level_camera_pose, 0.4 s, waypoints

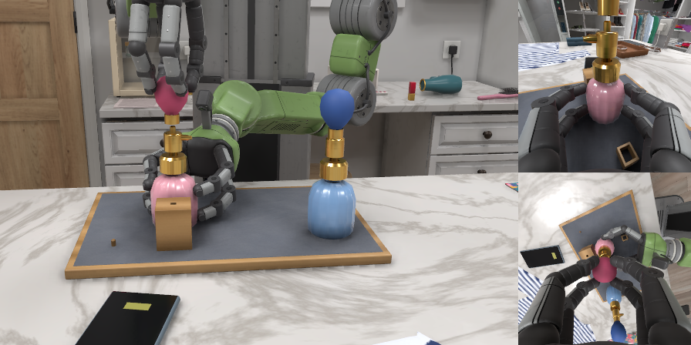R -101 104 653, 0 100 0, 24 0 97, 14, tips 19 -14 146, 18 16 146, -18 15 146, -18 -16 146. L -99 252 661, -24 26 -94, -97 0 25, 49, tips 19 33 146, 18 -32 146, -18 -31 146, -18 33 146. Base. Camera 297, 0 31 95, 100 -1 0
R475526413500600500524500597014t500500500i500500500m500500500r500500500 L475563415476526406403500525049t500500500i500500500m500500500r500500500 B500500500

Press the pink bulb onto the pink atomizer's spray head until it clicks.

R475530413500600501524499597000t499517492i501475488m501475487r501525488 L475563415476525406403500525034t499478494i499534487m499533488r499467490
